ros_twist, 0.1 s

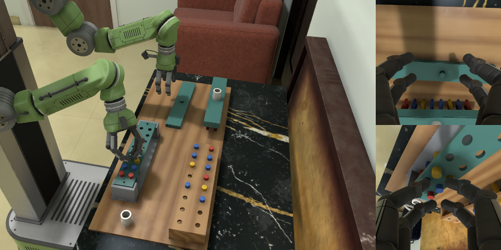R 397 -154 827, 27 -32 -91, 77 64 0, 20, tips 18 -18 146, 18 17 147, -18 11 144, -18 -10 144. L 426 223 823, 0 0 -100, 0 100 0, 71, tips 18 43 146, 18 -43 146, -18 -43 146, -18 43 146. Base. Camera 668 -792 1597, -11 72 -69, 98 18 4

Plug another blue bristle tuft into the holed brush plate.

right_twist: {linear: {x: 0.157, y: -0.059, z: 0.024}, angular: {x: 0.00, y: 0.00, z: 0.00}}
right_gripper: {position: 0.022}
right_thumb: {thumb_x: 0.000, thumb_y: 0.000, thumb_z: 0.000}
right_index: {index_x: 0.000, index_y: 0.000, index_z: 0.000}
right_middle: {middle_x: 0.000, middle_y: 0.009, middle_z: 0.005}
right_ring: {ring_x: 0.000, ring_y: -0.014, ring_z: 0.005}
left_twist: {linear: {x: 0.000, y: 0.000, z: 0.000}, angular: {x: 0.00, y: 0.00, z: 0.00}}
left_gripper: {position: 0.071}
left_thumb: {thumb_x: 0.000, thumb_y: 0.000, thumb_z: 0.000}
left_index: {index_x: 0.000, index_y: 0.000, index_z: 0.000}
left_middle: {middle_x: 0.000, middle_y: 0.000, middle_z: 0.000}
left_ring: {ring_x: 0.000, ring_y: 0.000, ring_z: 0.000}
cmd_vel: {linear: {x: 0.000, y: 0.000}, angular: {z: 0.00}}
